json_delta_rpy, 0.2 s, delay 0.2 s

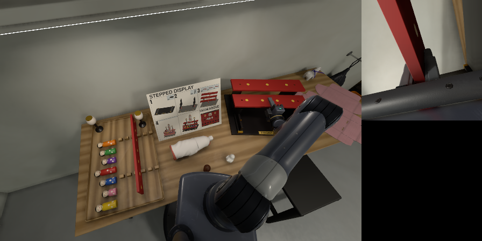R 655 -318 138, 100 8 -1, -1 1 -100, 12. Base. Head 6 57. Camera 11 159 825, 54 6 -84, 10 -99 0

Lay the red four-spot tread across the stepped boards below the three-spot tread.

{"arm": {"position": {"x": 1.6, "y": 0.4, "z": -5.9}, "rotation": {"roll": -0.2, "pitch": 0.0, "yaw": 0.0}, "grip": 0.00}}
